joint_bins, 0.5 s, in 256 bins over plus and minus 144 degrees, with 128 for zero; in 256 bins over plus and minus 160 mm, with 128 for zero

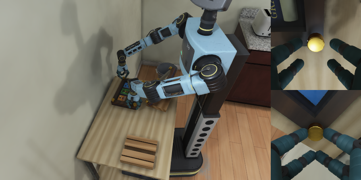R joints 35 41 -54 57 56 -64 -11, 487 -389 62, 2 -5 -100, 92 38 0, 19, tips 19 -18 130, 19 17 130, -19 5 126, -19 -7 126. L joints 59 -10 -115 51 -107 60 -125, 398 -61 59, 1 5 -100, -94 33 0, 38, tips 18 27 131, 19 -27 131, -19 -27 131, -19 26 131. Torso joints 889. Base. Camera 386 748 1089, 0 -68 -73, -100 2 -2

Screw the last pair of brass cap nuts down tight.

124 127 134 130 125 124 169 9 128 128 128 128 130 128 128 130 129 128 126 129 128 128 128 128 128 128 128 86 128 128 128 128 128 128 128 128 128 128 128 128 128 128 128 128
